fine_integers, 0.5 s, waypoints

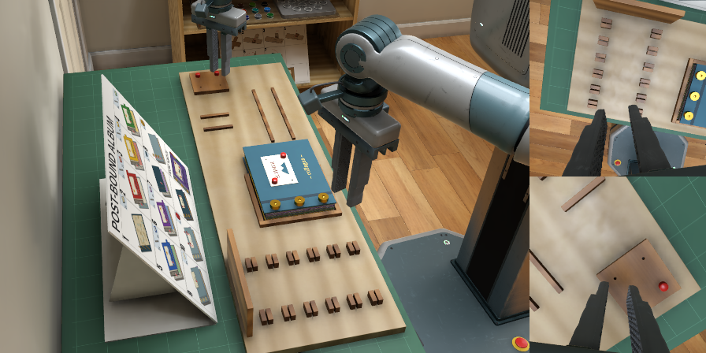R 611 -408 73, 0 1 -100, 64 -76 -1, 24. L 584 271 246, 0 0 -100, 25 -97 0, 29. Base. Camera 959 926 924, -25 -71 -66, -95 31 3
61137,-40834,7270,-29449,-10760,-1,2410,58410,27135,24564,-31150,-3977,10,2880,0,0,0

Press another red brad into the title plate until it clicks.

61141,-44974,7088,-29516,-10772,0,2410,58418,27127,24556,-31154,-3977,14,2880,1,3,2
